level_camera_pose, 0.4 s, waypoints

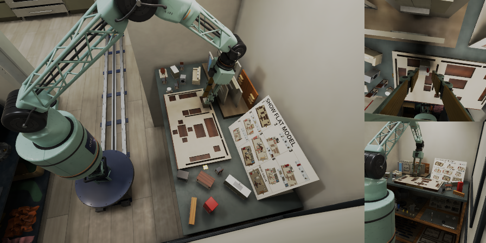R 140 834 702, -26 96 -5, 19 0 -98, 47. Base. Camera 949, -1 84 54, 100 1 0
R535709426474596495519500402047 B500500500

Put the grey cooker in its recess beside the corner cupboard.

R529699408476597496515500401053
